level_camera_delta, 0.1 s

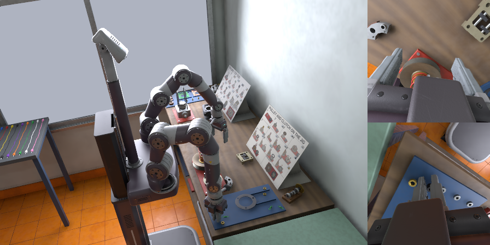R 26 1160 981, 0 100 0, -83 0 56, 11. L 91 1048 1480, 1 100 0, 67 -1 -74, 94. Base. Camera 1188, -6 53 85, 99 11 0

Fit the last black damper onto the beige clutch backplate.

R501471511500490500489 L500500500 B500500500
